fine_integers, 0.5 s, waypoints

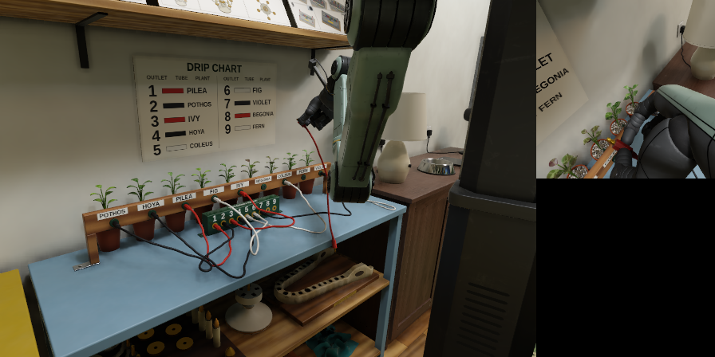R 476 -432 1115, 63 24 -74, 13 -97 -20, 0, tips 24 42 129, 27 67 131, 8 54 76, -13 52 68. Base. Camera -109 573 1263, 56 -78 -28, -81 -59 1
47571,-43211,111495,-27294,-835,-9988,0,2441,4234,12886,2689,6729,13145,818,5424,7566,-1343,5175,6758,0,0,0

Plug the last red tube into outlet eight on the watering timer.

48699,-51288,112843,-27064,-1682,-9716,0,2753,6123,11788,2824,4926,12051,820,5422,7577,-1341,5172,6768,-7,1,0
